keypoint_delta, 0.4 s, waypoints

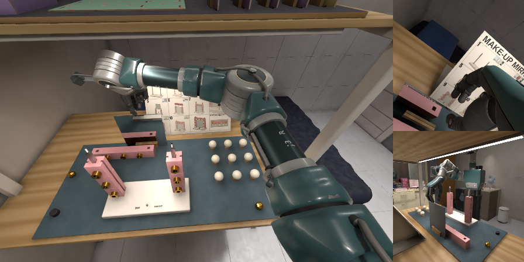R -228 364 480, 0 100 0, -7 0 100, 26, tips 15 26 125, 23 67 126, 7 67 125, -10 41 66, -21 39 59. Base. Head -17 45. Camera 593, 0 71 71, 100 0 0

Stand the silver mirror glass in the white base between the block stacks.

R502531499499499514500499487t500507500i500491500m500492500r500500500l500500499 B500500500
